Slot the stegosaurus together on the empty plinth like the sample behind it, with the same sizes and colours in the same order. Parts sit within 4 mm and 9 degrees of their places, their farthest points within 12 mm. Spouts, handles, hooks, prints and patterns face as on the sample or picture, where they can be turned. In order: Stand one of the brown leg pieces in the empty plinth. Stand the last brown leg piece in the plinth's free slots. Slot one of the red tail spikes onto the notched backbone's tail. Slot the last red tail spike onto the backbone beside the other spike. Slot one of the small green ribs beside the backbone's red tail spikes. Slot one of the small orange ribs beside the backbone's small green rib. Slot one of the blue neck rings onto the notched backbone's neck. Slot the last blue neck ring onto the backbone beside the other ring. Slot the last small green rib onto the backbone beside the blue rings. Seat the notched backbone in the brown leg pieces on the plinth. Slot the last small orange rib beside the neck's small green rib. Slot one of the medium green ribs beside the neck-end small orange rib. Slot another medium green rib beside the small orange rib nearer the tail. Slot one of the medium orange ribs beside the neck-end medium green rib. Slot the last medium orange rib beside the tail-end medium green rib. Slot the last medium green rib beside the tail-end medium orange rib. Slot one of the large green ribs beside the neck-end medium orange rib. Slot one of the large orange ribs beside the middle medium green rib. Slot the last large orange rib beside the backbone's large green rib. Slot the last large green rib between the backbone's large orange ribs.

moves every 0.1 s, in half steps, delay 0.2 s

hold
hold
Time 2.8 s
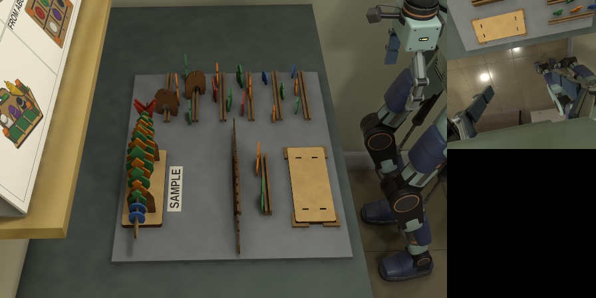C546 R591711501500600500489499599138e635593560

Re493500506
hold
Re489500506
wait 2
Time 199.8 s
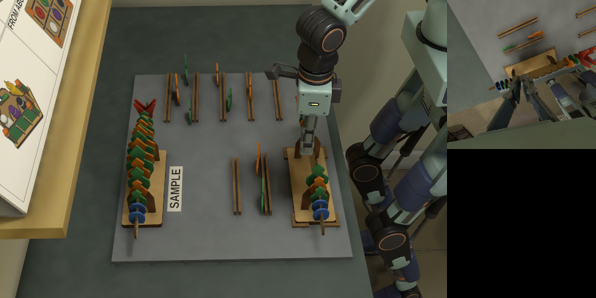C546 R537726476500600501516499599008e598605511

R442508559500536500500e473516497
R444510556500536500500
R444510556500536502500
R444510556500536502500
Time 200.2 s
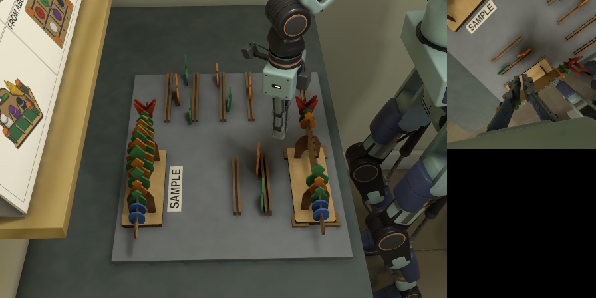C546 R525727489501600501542499591008e592608511

R444510556500536502500
R444512556500536500500
R442510557500536500500
R442510557500536502500
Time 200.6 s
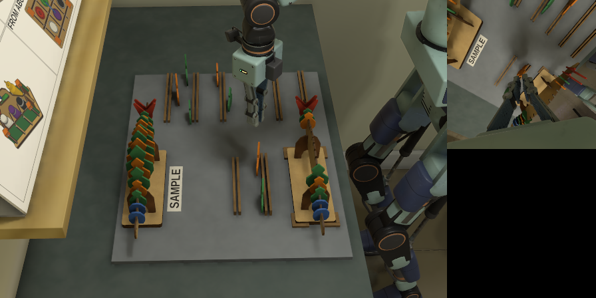C546 R512730501501600501565499576008e583613512

R444510556500534502500
R444510558500536502500
R444510558500536500500
R444512556500536500500
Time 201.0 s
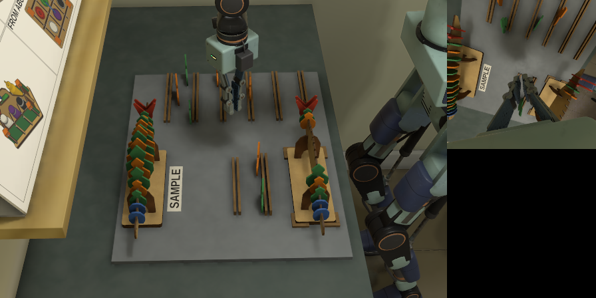C546 R500732514501600500583499555008e574619514

R442514557500536502500
R444516556500536502500
R446518554500534502500
R447524551500532502500
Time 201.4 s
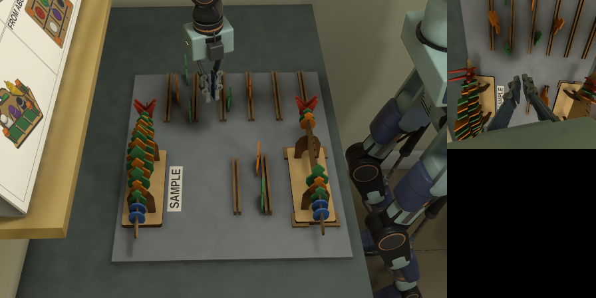C546 R487735526501600500595499530008e564628518

R456526544500524502500
R473526528500512502500
R488518511
R496508503
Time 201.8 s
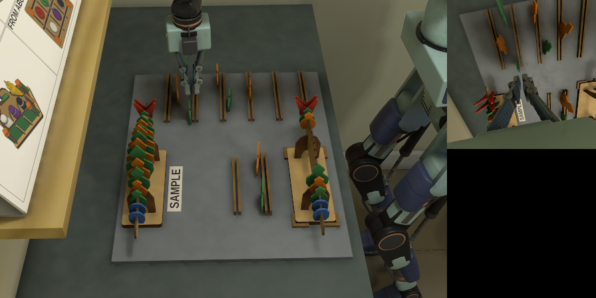C546 R477740536501600501600499510008e556636523

R498500500498500500500
R500500500
R500500500500500500500
R500506500502500500512
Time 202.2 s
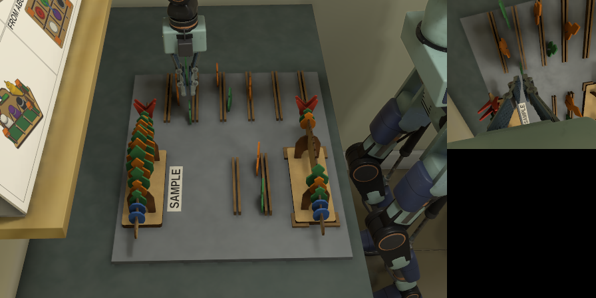C546 R476742537501600500600499509008e555637523

R501514504500502500500
R501528506
R501544506500502500500
R501546504
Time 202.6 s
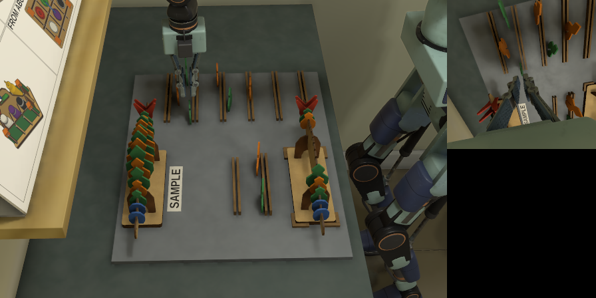C546 R476744538501600500600499508020e554639524

R500534502
R500520502
hold
hold
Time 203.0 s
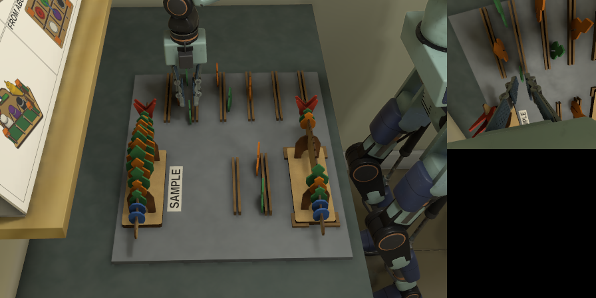C546 R476752538501600500600499507020e552642524

hold
R500500500500500500480
hold
hold
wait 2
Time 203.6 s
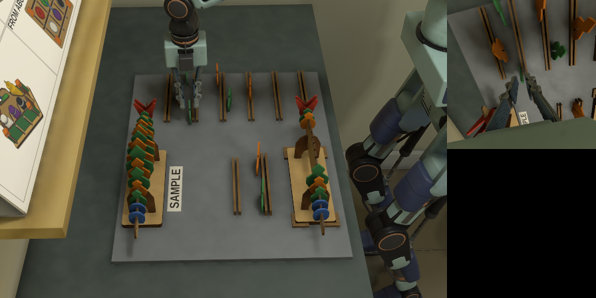C546 R476753538501600500600499507020e552642524

hold
hold
hold
R500492500
